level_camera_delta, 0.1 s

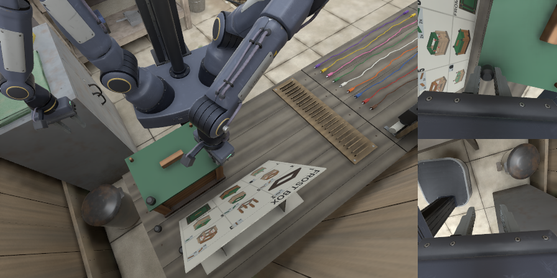R -538 576 375, 0 100 0, -92 0 -40, 44. L -29 568 233, 0 100 0, -68 0 73, 23. Base. Camera 777, -8 88 46, 100 9 0

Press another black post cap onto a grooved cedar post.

R500500500500500500500 L500505500500500500477 B500500500
